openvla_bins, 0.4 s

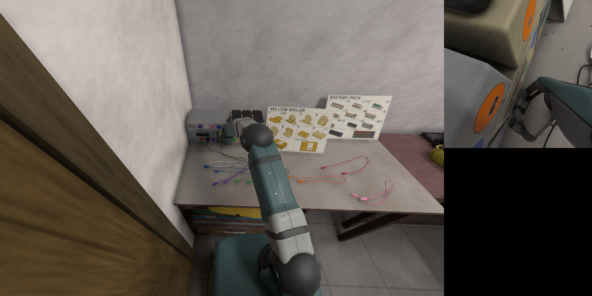R -6 -48 1028, -63 4 78, 68 51 52, 0, tips 16 36 106, 19 56 109, 7 46 63. Base. Camera 757, 0 -68 -74

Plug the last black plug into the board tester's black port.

128 127 129 128 128 128 0 128 128 128 128 128 128 128 128 128 128 128 128
